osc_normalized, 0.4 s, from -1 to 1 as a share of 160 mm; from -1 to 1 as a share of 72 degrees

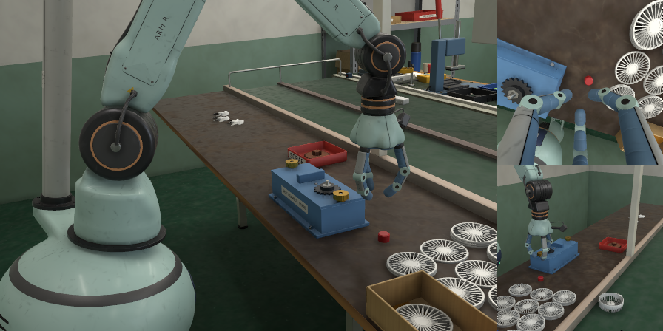R 366 -199 102, 0 1 -100, -37 -93 -1, 30, tips 0 -23 146, 20 12 147, -21 12 146. Camera -306 -776 466, 53 78 -33, 82 -58 -7

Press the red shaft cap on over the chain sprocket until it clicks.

[0.015, -0.133, -0.246, 0.000, 0.000, 0.000, 0.55, 0.000, -0.012, 0.000, 0.009, 0.003, 0.003, -0.006, -0.001, 0.004]
